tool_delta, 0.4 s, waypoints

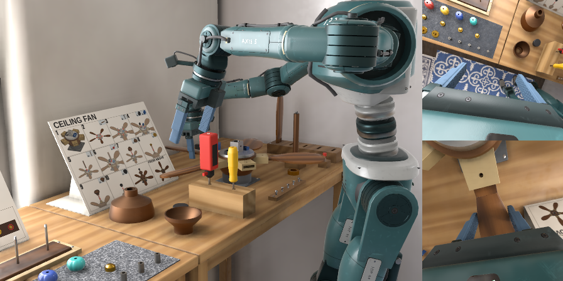R -52 498 1893, 9 99 -5, -57 1 -82, 64. L -48 256 1159, -30 94 17, 49 0 87, 110. Base. Camera 1358, 0 23 97, 100 1 0

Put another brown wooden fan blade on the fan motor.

R505500501500500500490 L500500500500500500501 B500500500
